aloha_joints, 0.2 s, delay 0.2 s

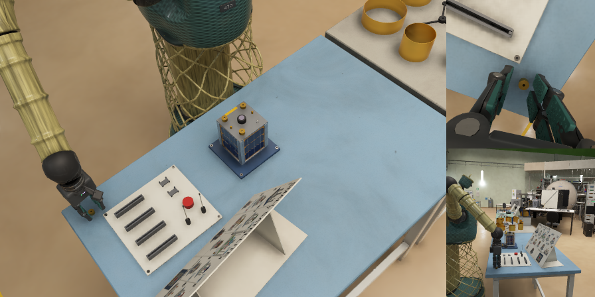R joints 157 50 -20 102 -50 -46 -22, 577 -681 915, -1 0 -100, 30 -95 0, 34. Torso joints 635. Base. Camera 1339 -562 2056, -53 22 -82, 49 87 -8
[2.746, 0.872, -0.341, 1.779, -0.869, -0.796, -0.376, 0.30, 0.635, 0.000, 0.000, 0.000]

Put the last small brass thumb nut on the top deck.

[2.737, 0.877, -0.342, 1.782, -0.875, -0.775, -0.372, 0.30, 0.635, 0.000, 0.000, 0.000]
